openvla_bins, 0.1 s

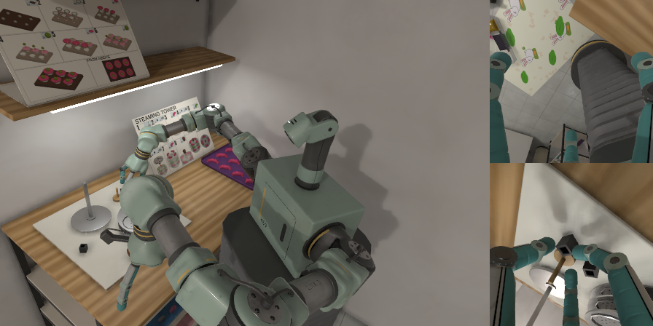R -494 94 1294, -48 82 30, 77 56 -29, 31, tips 0 -30 147, 8 5 147, -27 15 146. L -206 257 688, -12 83 55, -43 -54 72, 142, tips 0 82 147, 71 -41 147, -71 -41 147. Base. Camera 1721, 13 -83 -55

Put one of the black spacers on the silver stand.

126 131 129 128 128 128 57 128 128 128 128 128 128 128 128 128 128 128 128 128 128 128 255 128 128 128 128 128 128 128 128 128 128 128 128
